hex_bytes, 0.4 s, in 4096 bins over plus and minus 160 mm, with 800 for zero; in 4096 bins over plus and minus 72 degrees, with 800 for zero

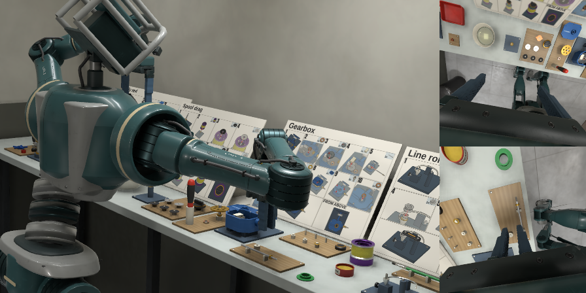R 143 528 1636, 0 100 0, -75 1 -66, 18. L -231 285 2043, 0 100 0, 64 0 -76, 110. Base. Camera 1416, 1 20 98, 100 -5 0

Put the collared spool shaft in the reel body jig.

A258F3917800800800D63800800800800800800000800800800
